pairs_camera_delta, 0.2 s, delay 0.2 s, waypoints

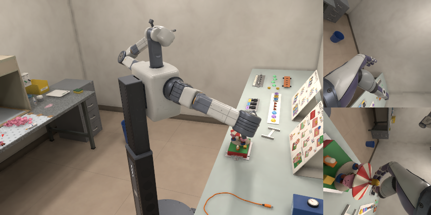R 485 110 1669, 50 29 82, -81 -19 56, 16, tips 13 31 123, 23 61 124, 7 63 124, -10 41 57, -22 41 51. L 60 -527 1925, 84 -31 44, 45 -3 -89, 96, tips 15 12 123, 21 -106 124, 4 -106 125, -13 -107 122, -28 -104 102. Base. Camera 990, -8 -91 -42

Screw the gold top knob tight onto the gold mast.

R: position x=+1 y=+1 z=-1 rotation rx=+0.8 ry=+8.6 rz=+4.0 grip=-15 thumb thumb_x=+7 thumb_y=+38 thumb_z=-20 index index_x=-3 index_y=-17 index_z=-7 middle middle_x=-1 middle_y=-17 middle_z=-8 ring ring_x=+0 ring_y=+0 ring_z=+0 little little_x=+0 little_y=+0 little_z=+0 | L: position x=+1 y=+0 z=+0 rotation rx=+0.0 ry=+0.3 rz=+0.3 | base forward=+1 left=+1 turn_left=+0.0
